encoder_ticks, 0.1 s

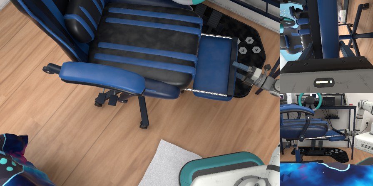R joints 35 77 88 -85 -88 105, 642 -136 437, 65 76 -2, -1 -2 -100, 77. Torso joints 162. Camera 162 317 1554, 37 2 -93, -16 -98 -9
2445,2920,3047,1082,1052,3244,77,162

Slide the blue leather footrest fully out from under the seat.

2458,2923,3044,1078,1044,3250,67,162
